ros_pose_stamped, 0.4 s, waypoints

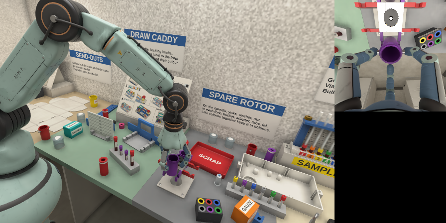R 247 -475 1018, 1 -2 -100, -51 -86 1, 54, tips 0 -40 146, 35 21 147, -21 12 143. Base. Camera -224 -674 1474, 81 39 -44, 47 -88 8
pose: {position: {x: 0.2471, y: -0.4750, z: 1.0175}, orientation: {x: 0.965, y: -0.264, z: 0.008, w: 0.006}}
gripper: {position: 0.0536}
thumb: {thumb_x: 0.0000, thumb_y: -0.0395, thumb_z: 0.1465}
index: {index_x: 0.0354, index_y: 0.0211, index_z: 0.1469}
middle: {middle_x: -0.0206, middle_y: 0.0117, middle_z: 0.1431}
base: {forward: 0.0000, left: 0.0000, turn_left: 0.000}

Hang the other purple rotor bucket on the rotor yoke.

pose: {position: {x: 0.2472, y: -0.4752, z: 1.0128}, orientation: {x: 0.965, y: -0.264, z: 0.008, w: 0.006}}
gripper: {position: 0.0381}
thumb: {thumb_x: 0.0000, thumb_y: -0.0272, thumb_z: 0.1432}
index: {index_x: 0.0243, index_y: 0.0049, index_z: 0.1426}
middle: {middle_x: -0.0204, middle_y: 0.0115, middle_z: 0.1430}
base: {forward: 0.0000, left: 0.0001, turn_left: 0.000}
